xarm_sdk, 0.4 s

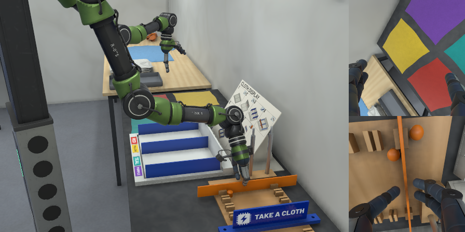R 520 -392 66, 18 0 -98, 32 94 6, 22, tips 0 -20 146, 12 19 147, -12 19 146. L 714 438 294, 48 16 -87, -82 -27 -50, 126, tips 0 75 145, 12 -74 147, -12 -74 147. Base. Camera -207 -1196 795, 44 80 -41, 87 -49 -2
right.set_servo_cartesian([520.3, -392.0, 65.9, 176.4, 9.7, 160.5])
right.set_gripper_position(146)
right.move_thumb(0.0, -20.0, 145.5)
right.move_index(11.5, 18.6, 147.1)
right.move_middle(-11.5, 19.0, 146.4)
left.set_servo_cartesian([714.0, 437.6, 294.4, -150.0, 0.0, -71.9])
left.set_gripper_position(850)
left.move_thumb(0.0, 75.2, 145.4)
left.move_index(11.5, -74.1, 146.5)
left.move_middle(-11.5, -74.1, 146.5)
base.move(0.0, 0.0, 0.0)

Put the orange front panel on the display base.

right.set_servo_cartesian([520.7, -391.9, 44.3, 176.5, 9.8, 160.5])
right.set_gripper_position(149)
right.move_index(11.5, 18.7, 147.1)
right.move_middle(-11.5, 19.1, 146.3)
left.set_servo_cartesian([714.1, 437.5, 294.4, -150.0, 0.0, -71.9])
